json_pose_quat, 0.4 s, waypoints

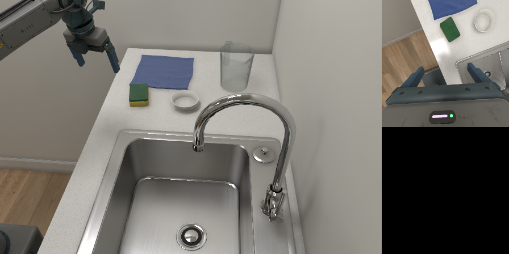R 451 -323 1122, 17 -10 -98, -28 -96 5, 110. Camera -388 -668 1666, 74 6 -67, 9 -100 0
{"arm": {"position": [0.451, -0.323, 1.122], "rotation": [0.038, 0.985, -0.139, 0.092], "gripper": 0.110}}

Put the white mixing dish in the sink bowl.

{"arm": {"position": [0.505, -0.465, 1.050], "rotation": [0.093, 0.911, -0.332, 0.227]}}
